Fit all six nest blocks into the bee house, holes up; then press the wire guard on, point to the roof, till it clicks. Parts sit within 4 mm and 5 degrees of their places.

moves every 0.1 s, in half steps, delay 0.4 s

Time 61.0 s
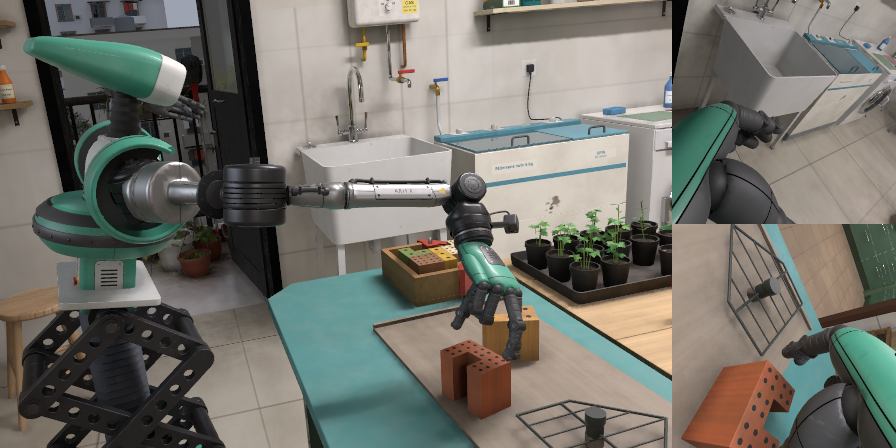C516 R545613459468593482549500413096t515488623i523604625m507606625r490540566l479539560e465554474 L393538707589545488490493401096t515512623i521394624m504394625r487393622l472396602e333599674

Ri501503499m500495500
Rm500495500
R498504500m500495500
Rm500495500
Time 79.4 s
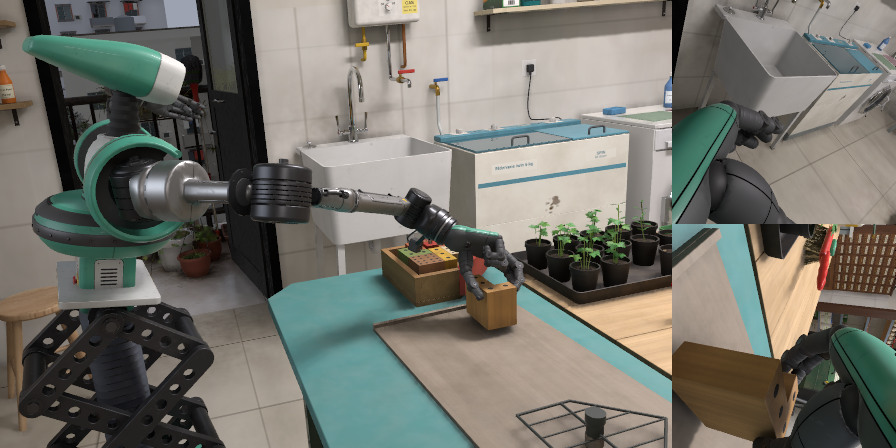C516 R564618514520566427597500526054t516510624i524579625m506579625r490543556l478542551e473556487 L393538707589545488490493401096t515512623i521394624m504394625r487393622l472396602e333598674

Rt500497500i500504500m500504500
Rt500492500i500510500m500510500r500500503l500498504
Rt499494500r500499503l500499503
Rt499497500r500499507l501498505
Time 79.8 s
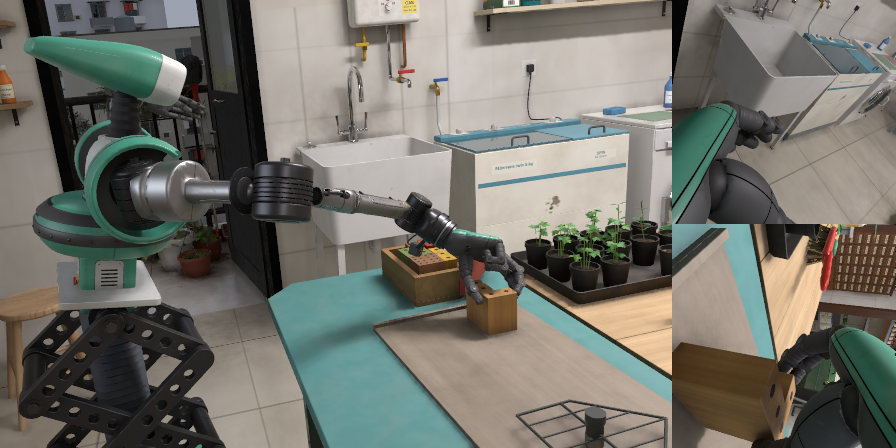C516 R564618514520566427597500526058t516508624i524582625m507582626r490542556l478542551e474556487 L393538707589545488490493401096t515512623i521394624m504394625r487393622l472396602e333598674

R500494500r500499505l501500503
R500478500r500500504l500500503
R500460500500498500500t500495500i500505500m499505500r500500502l500500502
R498448500502494502500t500490500i500511500m499511500r500500502
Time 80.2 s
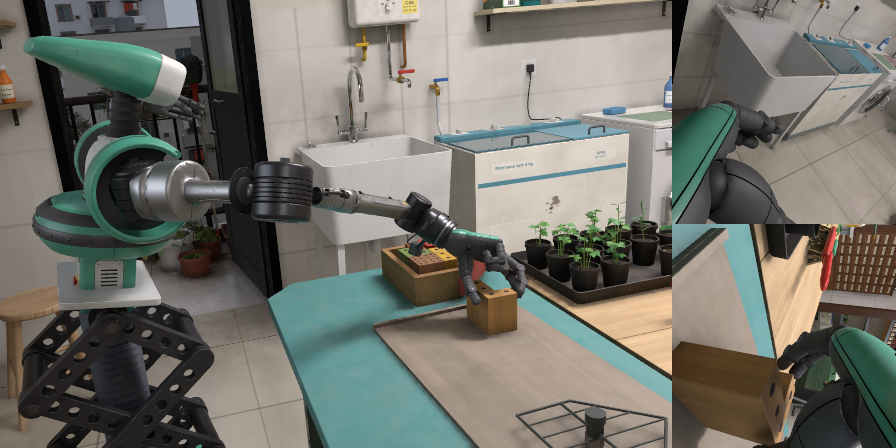C516 R564618514520566427597500526074t515502625i524591626m507591626r490541559l478541554e474556487 L393538707589545488490493401096t515512623i521394624m504394625r487393622l472396602e333599674

R496448498506484503500t500487499i500512499m500514500r500500502
R494460499511468505500i500508498l501500501
R492476497513456505500
R490484497513450507500
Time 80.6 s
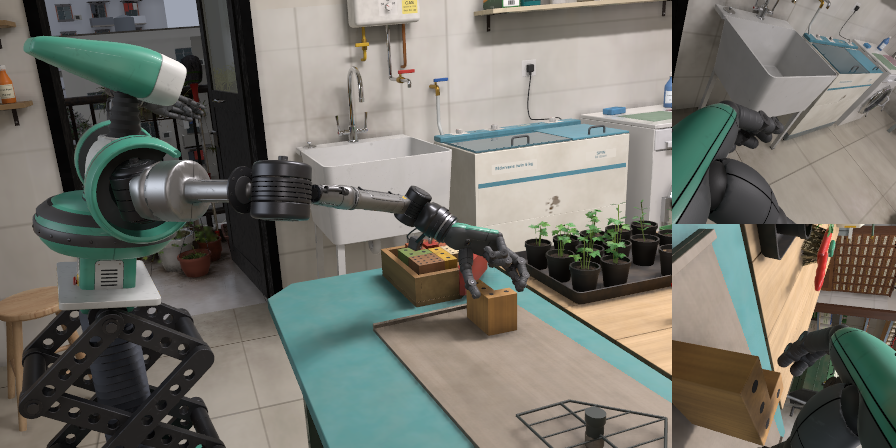C516 R564613514520566428596500527081t515499625i524595626m506595626r490541564l478540558e472554485 L393538707589545488490493401096t515512623i521394624m504394625r487393622l472396602e333599674

R490488499513450509500l500499501
R490490501513450511500
R490494501511450513500
R490494501509450513500
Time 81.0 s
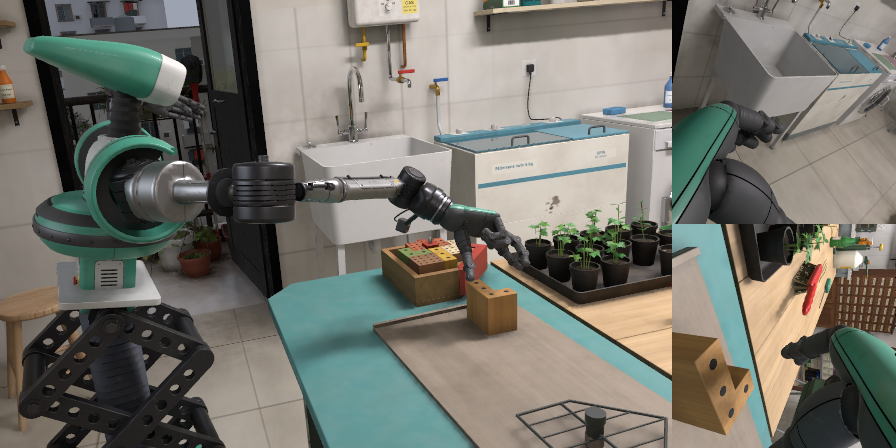C516 R563605515535572440586500550096t515488623i524602625m507607626r490541566l479540559e464553473 L393538707589545488490493401096t515512623i521394624m504394625r487393622l472396602e333599674

R492496501509450513500
R494498501509450513500
R494500501508450515500
R492498503506450516500e518494514
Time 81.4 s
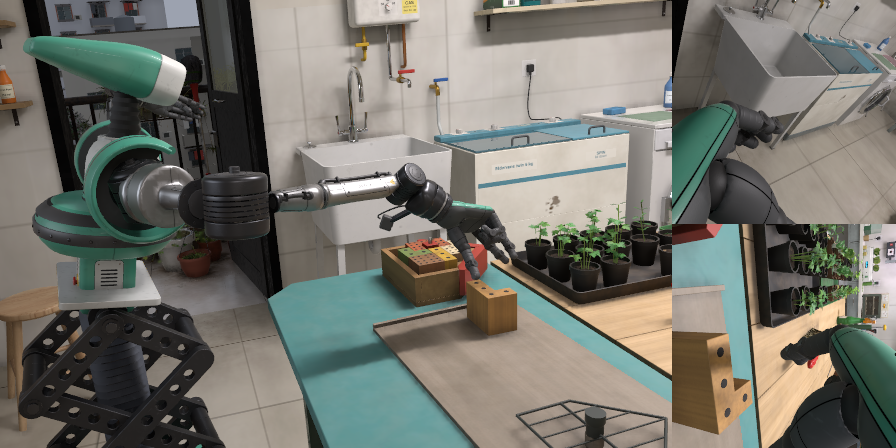C516 R561604516546579459565501576096t515488623i524602626m507607626r490541566l478539560e458554466 L393538707589545488490493401096t515512623i521394624m504394625r487393622l472396602e333599674

R492500505506450516500e522492522
R494500503504450516500
R494502503502448516500
R496504504500450516500
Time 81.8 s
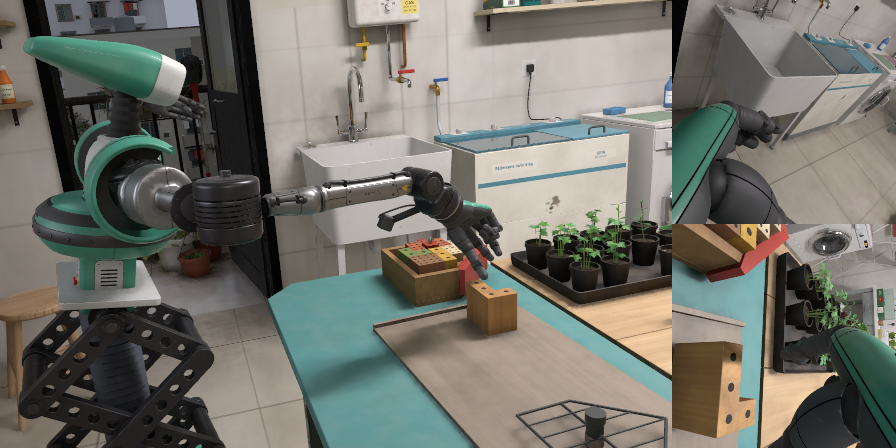C516 R560604517548586484529501596096t515488623i524602626m507607626r490541566l478539560e457554466 L393538707589545488490493401096t515512623i521394624m504394625r487393622l472396602e333598674

R498510504499458512500
R498518502499474508500
R498520500
R500512498498498500500
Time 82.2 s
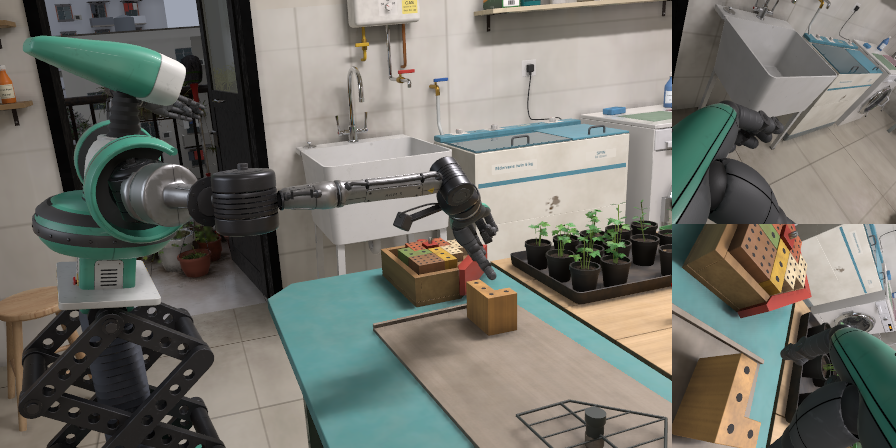C516 R558604518540591503492500600096t515488623i524602626m507607626r490541566l478539560e465554475 L393538707589545488490493401096t515512623i521394624m504394625r487393622l472396602e333599674

R500504498
R500500500500500500500
hold
hold
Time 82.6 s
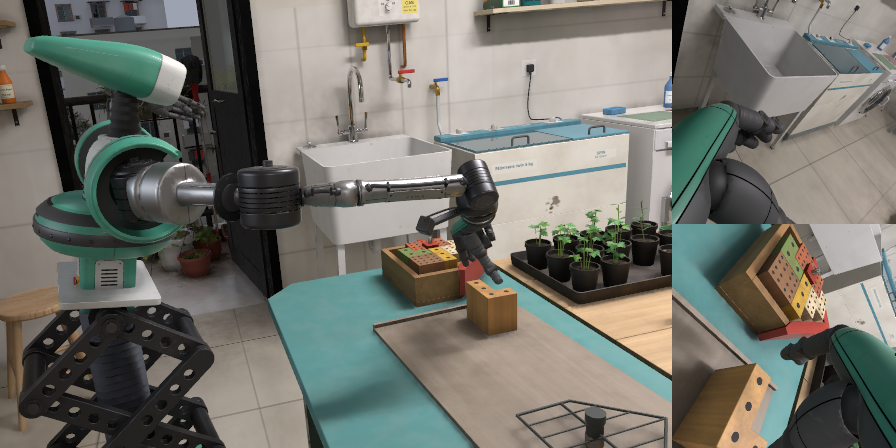C516 R558607518535593509476500597096t515488623i524602626m507607626r490541566l478539560e469555480 L393538707589545488490493401096t515512623i521394624m504394625r487393622l472396602e333598674

R500520500
R500538500
R500542500
R500536500t500506502i500499500m500497500
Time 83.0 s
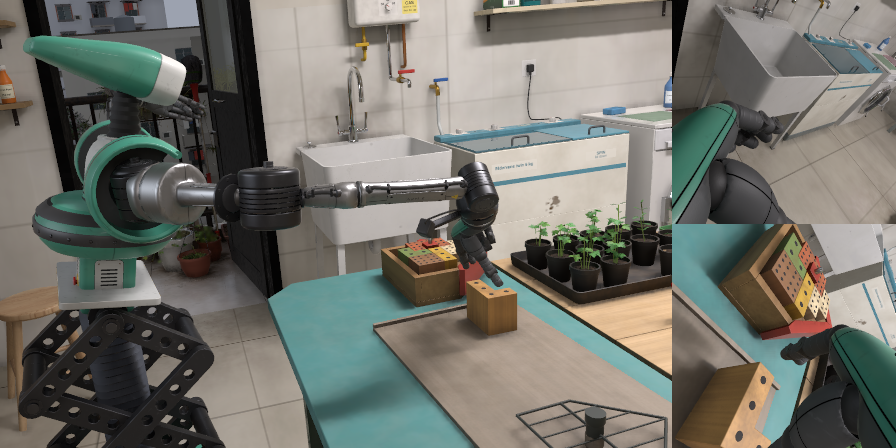C516 R558608518535593509476500597096t515488623i524602626m507607626r490541566l478539560e469556480 L393538707589545488490493401096t515512623i521394624m504394625r487393622l472396602e333598674

R500526500t500508502i500497500m500495500e502504504
R500514500i500499499e502496504
R500508498t500500501i500505499m500496500
Rm500496500
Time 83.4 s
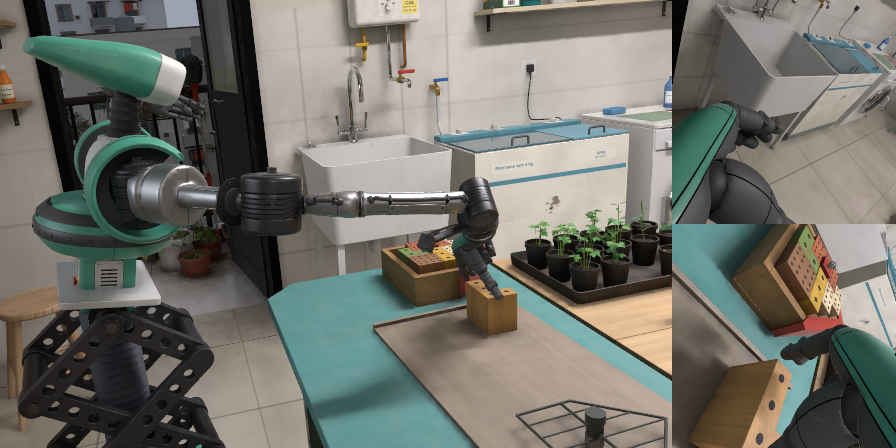C516 R558616518535593509476500597096t515489623i524601626m507606626r490541566l478539560e470559481 L393538707589545488490493401096t515512623i521394624m504394625r487393622l472396602e333598674

Rt501501501m500496500
Rm500496499
Rm500496500
Rm500495500
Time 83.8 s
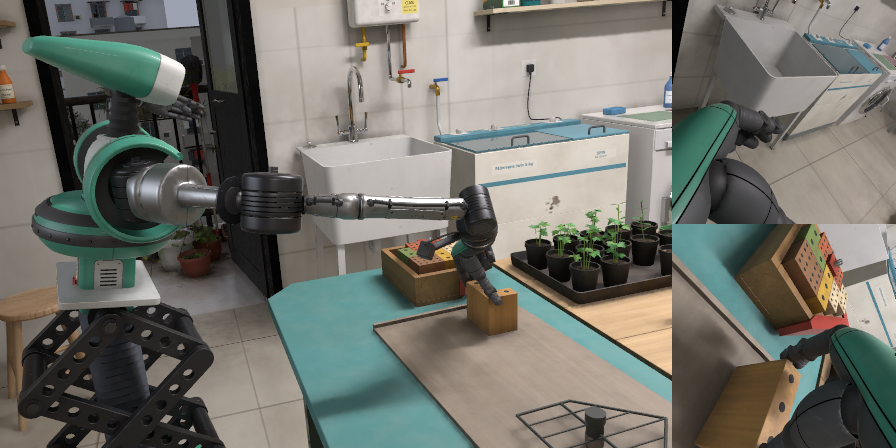C516 R558617518535593509476500597095t514490623i523601626m506601626r490541566l478539560e470558481 L393538707589545488490493401096t515512623i521394624m504394625r487393622l472396602e333598674

Rm500495500
Rt500505501i501500500m500499500
Rt500514503i500496501m500496500r500500498l501501498
Rt500521504i500493502m500492500r500500497
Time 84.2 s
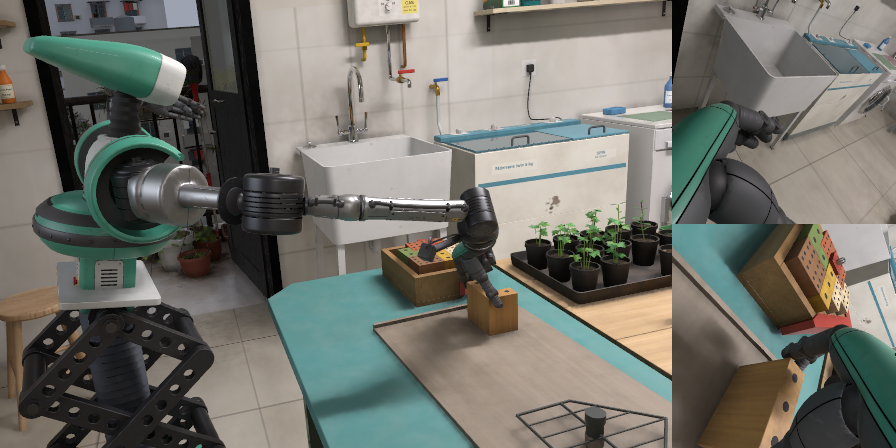C516 R558618518535593509476500597093t515491624i523603625m506596625r490541566l478539560e470558481 L393538707589545488490493401096t515512623i521394624m504394625r487393622l472396602e333598674

Rt500521503i500492502m500490500l501500497
Rt501520503r500500497l500500498
R500492500m500489500r500500497l500500498
R500474500r500500497l500500498
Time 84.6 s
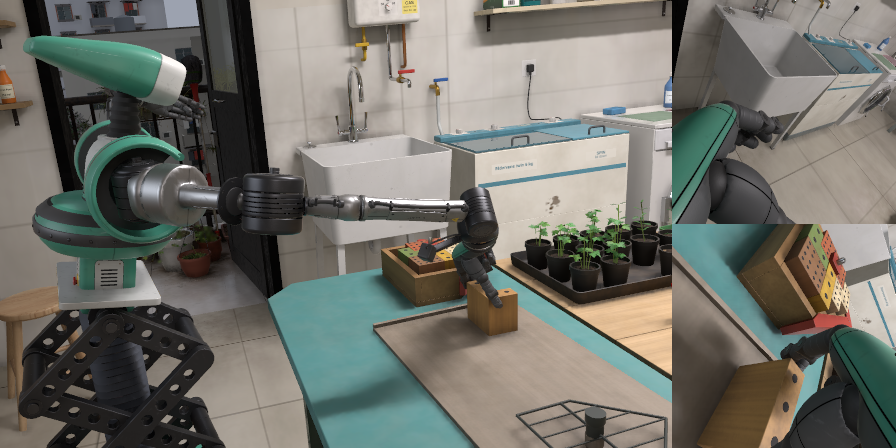C516 R558618518535593509476500597090t514493625i523601626m506595625r490541564l479540558e470558481 L393538707589545488490493401096t515512623i521394624m504394625r487393622l472396602e333598674

R498452502500504500500m499488499r500500497l501501498
R498436504500508500500
R494420517500518500500r500501497l500501498
R488410537500530500500
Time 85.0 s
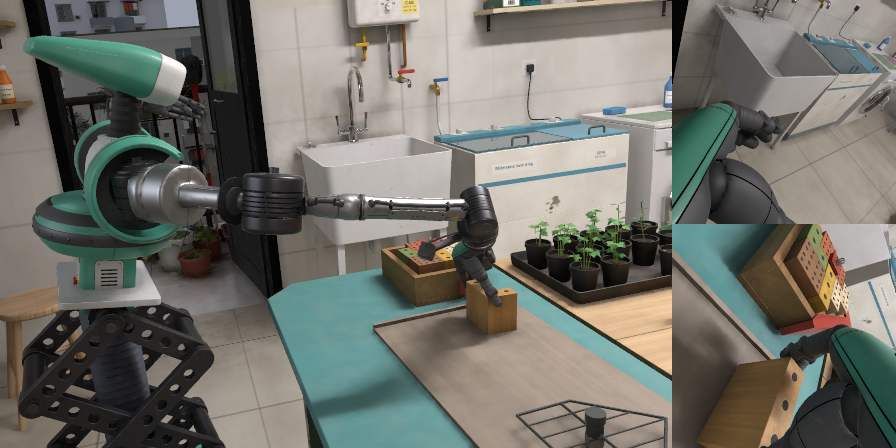C516 R558616518535593509476500597088t515495625i524600626m507596626r490541561l479540555e470558481 L393538707589545488490493401096t515512623i521394624m504394625r487393622l472396602e333599674

R478410561500540498500
R472422581500548498500r500501498l500501498
R468438596502552500500e487468489 Le500500500
R467452606502552500500
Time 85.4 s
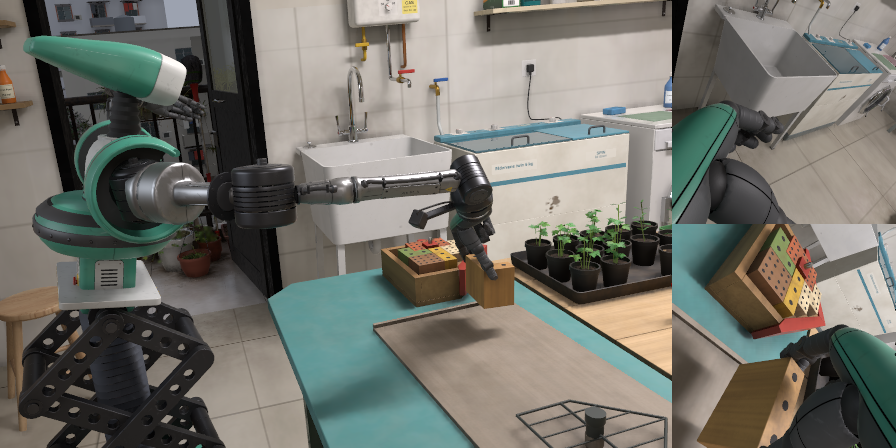C516 R557603521535593505486500599088t515495625i524600626m506595625r490541558l479541553e468554478 L393538707589545488490493401096t515512623i521394624m504394625r487393622l472396602e333598674

R465464612500552500500
R463476612500554500500
R465484612502554500500
R465490614502554498500e534450579
